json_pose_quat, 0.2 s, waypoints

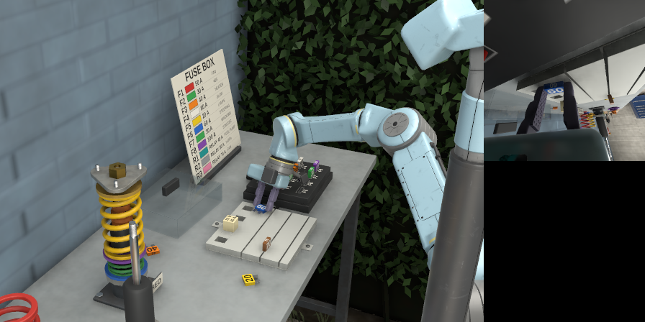R 677 63 34, -19 39 -90, -90 -43 0, 27. Base. Camera -517 670 819, 82 -37 -44, -41 -91 1
{"arm": {"position": [0.677, 0.063, 0.034], "rotation": [0.118, -0.825, 0.520, 0.187], "gripper": 0.027}, "base": [0.000, 0.000, 0.000]}

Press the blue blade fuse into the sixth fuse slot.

{"arm": {"position": [0.677, 0.063, 0.040], "rotation": [0.118, -0.824, 0.522, 0.186], "gripper": 0.000}}
